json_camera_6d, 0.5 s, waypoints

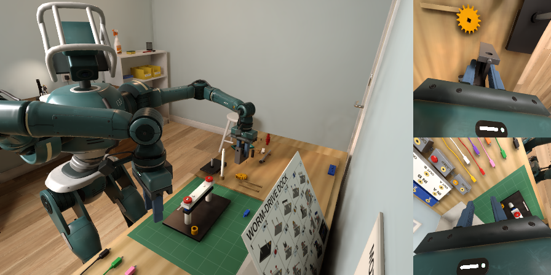R -122 167 576, -2 91 42, -56 -36 75, 38. L 164 72 1154, -2 91 42, -78 -28 56, 27. Base. Camera 637, 3 -91 -42
{"right": {"position": [-0.122, 0.167, 0.576], "rotation": [-0.827, 0.217, -0.519, -0.562, -0.359, 0.745], "gripper": 0.038}, "left": {"position": [0.164, 0.072, 1.154], "rotation": [-0.627, 0.316, -0.712, -0.779, -0.278, 0.562], "gripper": 0.027}, "base": [0.000, 0.000, 0.000]}

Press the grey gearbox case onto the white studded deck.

{"right": {"position": [-0.122, 0.167, 0.576], "rotation": [-0.827, 0.217, -0.519, -0.562, -0.358, 0.745], "gripper": 0.038}, "left": {"position": [0.024, 0.033, 1.061], "rotation": [-0.579, 0.327, -0.747, -0.815, -0.260, 0.518], "gripper": 0.000}, "base": [0.000, 0.000, 0.000]}
